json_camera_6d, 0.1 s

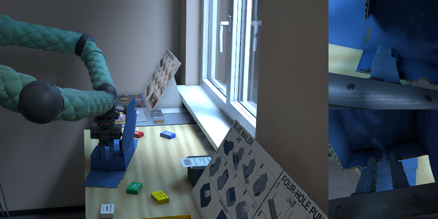R -216 173 1905, 0 96 30, 100 2 -9, 21. L -236 138 2085, -1 96 29, -10 29 -95, 0. Base. Camera 798, 0 -95 -30
{"right": {"position": [-0.216, 0.173, 1.905], "rotation": [0.093, -0.294, 0.951, 0.996, 0.025, -0.090], "gripper": 0.021}, "left": {"position": [-0.236, 0.138, 2.085], "rotation": [0.995, 0.038, -0.091, -0.098, 0.286, -0.953], "gripper": 0.000}, "base": [0.000, 0.000, 0.000]}

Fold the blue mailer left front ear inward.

{"right": {"position": [-0.217, 0.183, 1.907], "rotation": [0.095, -0.296, 0.950, 0.995, 0.018, -0.094], "gripper": 0.022}, "left": {"position": [-0.243, 0.136, 2.077], "rotation": [0.995, 0.006, -0.101, -0.098, 0.295, -0.951], "gripper": 0.000}, "base": [0.000, 0.000, 0.000]}
